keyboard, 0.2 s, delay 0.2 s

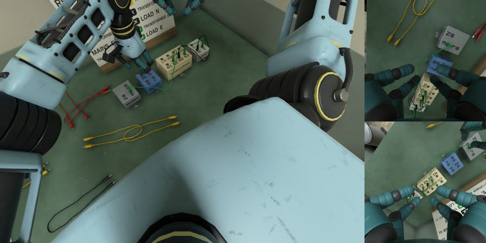R -9 265 465, 1 100 0, -100 1 5, 33, tips 19 -24 109, 19 24 109, -19 17 131, -19 -17 131. L -150 376 351, 0 100 0, -87 0 50, 32, tips 19 24 109, 19 -24 109, -19 -17 131, -19 17 131. Base. Head -40 68. Camera 596, 0 93 38, 100 0 0

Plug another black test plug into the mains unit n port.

R> d1 L> a3 f2 s18 k4 q10 j2 x1
